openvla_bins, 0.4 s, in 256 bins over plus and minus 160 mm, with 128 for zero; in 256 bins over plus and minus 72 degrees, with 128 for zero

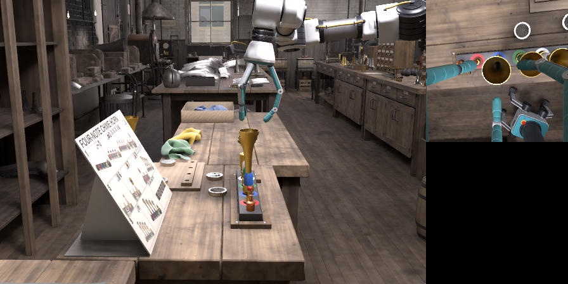R 105 -72 1300, -13 97 19, 60 -8 80, 71, tips 0 -42 200, 36 21 200, -36 21 200. Base. Camera 471, -1 -98 -22

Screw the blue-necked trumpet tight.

125 137 129 129 134 121 105 128 128 128 128 128 128 128 128 128 128 128 128
